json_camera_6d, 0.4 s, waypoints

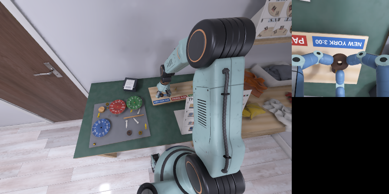R 125 -16 783, -1 57 82, -97 -21 14, 29, tips 0 -23 132, 19 11 133, -20 10 132. Base. Head -7 56. Camera 734, 0 -56 -83
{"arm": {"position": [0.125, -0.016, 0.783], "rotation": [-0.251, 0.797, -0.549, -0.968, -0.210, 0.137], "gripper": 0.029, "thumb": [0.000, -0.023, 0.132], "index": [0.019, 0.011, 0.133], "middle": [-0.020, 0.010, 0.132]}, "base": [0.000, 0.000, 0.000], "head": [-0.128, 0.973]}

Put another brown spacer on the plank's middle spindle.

{"arm": {"position": [0.258, -0.102, 0.822], "rotation": [-0.546, 0.694, -0.469, -0.838, -0.451, 0.308], "gripper": 0.014, "thumb": [0.000, -0.021, 0.132], "index": [0.015, 0.009, 0.131], "middle": [-0.016, 0.009, 0.131]}, "base": [0.000, 0.000, 0.000], "head": [-0.128, 0.973]}
